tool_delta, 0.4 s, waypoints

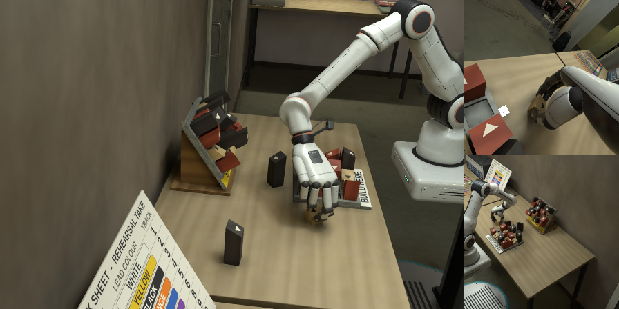R 286 775 1262, 0 100 0, 40 0 -91, 36, tips 22 37 176, 33 95 178, 9 94 178, -14 57 93, -30 55 84. Base. Camera 814, 3 44 90, 100 -6 0

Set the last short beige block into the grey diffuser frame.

R514492467500500500482t503538488i498482495m499480492r500500493l501502493 B500500500
